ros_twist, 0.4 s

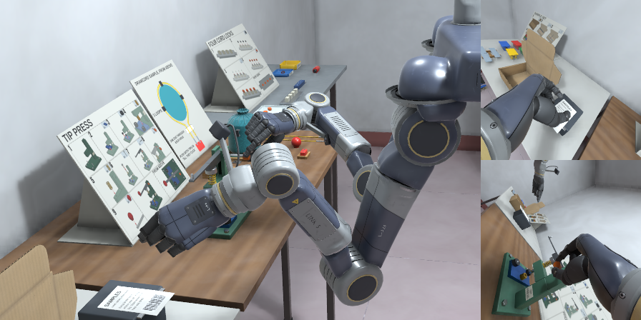R 535 -134 162, 60 52 -60, -3 77 64, 6, tips 18 30 124, 18 57 126, 6 45 63, -10 43 56, -22 42 50. L 491 412 211, 72 -33 -62, -42 -91 0, 19, tips 15 -23 125, 15 -71 125, 6 -44 74, -10 -40 66, -22 -39 60. Base. Camera -61 1361 714, 36 -87 -33, -93 -36 -6

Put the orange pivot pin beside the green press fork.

right_twist: {linear: {x: 0.018, y: 0.006, z: 0.003}, angular: {x: 0.00, y: -0.03, z: -0.07}}
right_gripper: {position: 0.000}
right_thumb: {thumb_x: 0.000, thumb_y: 0.000, thumb_z: 0.000}
right_index: {index_x: 0.000, index_y: 0.000, index_z: 0.000}
right_middle: {middle_x: 0.000, middle_y: 0.000, middle_z: 0.000}
right_ring: {ring_x: 0.000, ring_y: 0.000, ring_z: 0.000}
right_little: {little_x: 0.000, little_y: 0.000, little_z: 0.000}
left_twist: {linear: {x: 0.000, y: 0.000, z: 0.000}, angular: {x: 0.00, y: 0.00, z: 0.00}}
left_gripper: {position: 0.019}
left_thumb: {thumb_x: 0.000, thumb_y: 0.000, thumb_z: 0.000}
left_index: {index_x: 0.000, index_y: 0.000, index_z: 0.000}
left_middle: {middle_x: 0.000, middle_y: 0.000, middle_z: 0.000}
left_ring: {ring_x: 0.000, ring_y: 0.000, ring_z: 0.000}
left_little: {little_x: 0.000, little_y: 0.000, little_z: 0.000}
cmd_vel: {linear: {x: 0.000, y: 0.000}, angular: {z: 0.000}}
